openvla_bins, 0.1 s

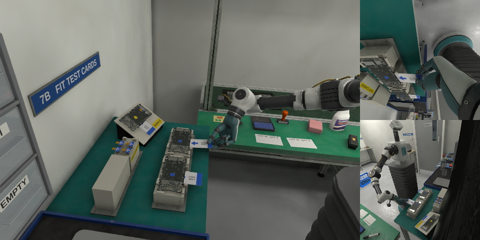R 113 88 918, -75 47 -46, 19 83 53, 0, tips 14 41 124, 24 51 125, 6 52 125, -10 43 56, -22 42 51. Base. Camera 594, 4 -86 -51

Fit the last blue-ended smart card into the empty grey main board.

127 128 127 130 132 131 0 128 128 128 128 128 128 128 128 128 128 128 128 128 128 128 128 128 128
